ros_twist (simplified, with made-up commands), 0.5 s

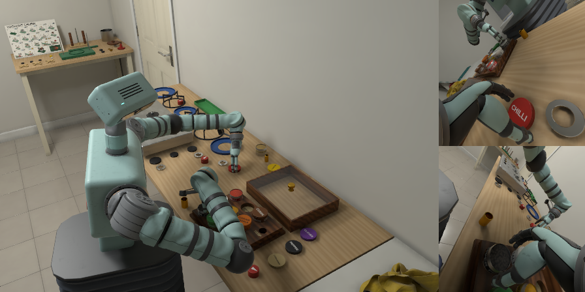R 304 67 72, 0 -1 -100, 28 96 -1, 65, tips 13 1 105, 20 78 105, 5 78 106. L 498 355 22, 0 0 -100, 26 97 0, 68, tips 12 1 105, 20 -79 106, 6 -79 105. Base. Camera 117 -1016 969, 19 84 -51, 97 -25 -4

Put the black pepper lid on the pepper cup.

right_twist: {linear: {x: 0.165, y: -0.154, z: 0.024}, angular: {x: 0.01, y: 0.00, z: -0.15}}
right_gripper: {position: 0.070}
right_thumb: {thumb_x: 0.000, thumb_y: 0.000, thumb_z: 0.000}
right_index: {index_x: 0.000, index_y: 0.000, index_z: 0.000}
right_middle: {middle_x: 0.000, middle_y: 0.000, middle_z: 0.000}
left_twist: {linear: {x: -0.001, y: -0.002, z: -0.016}, angular: {x: 0.00, y: 0.00, z: 0.00}}
left_gripper: {position: 0.039}
left_thumb: {thumb_x: 0.001, thumb_y: -0.018, thumb_z: 0.000}
left_index: {index_x: 0.000, index_y: 0.011, index_z: 0.000}
left_middle: {middle_x: 0.000, middle_y: 0.012, middle_z: -0.001}
cmd_vel: {linear: {x: 0.000, y: 0.000}, angular: {z: 0.000}}
